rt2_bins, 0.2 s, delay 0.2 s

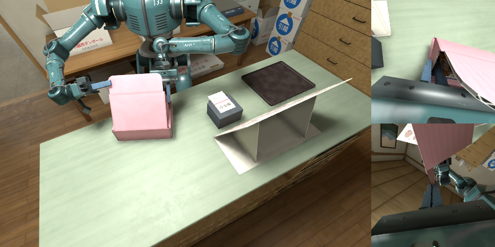R 486 -106 230, -18 97 14, -77 -5 -64, 2. L 483 106 135, 63 5 -77, 9 -100 1, 10. Base. Camera 1029 248 695, -60 -8 -80, -5 100 -6

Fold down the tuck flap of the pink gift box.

0 128 128 128 128 128 128 255 118 131 137 127 130 129 213 128 128 128
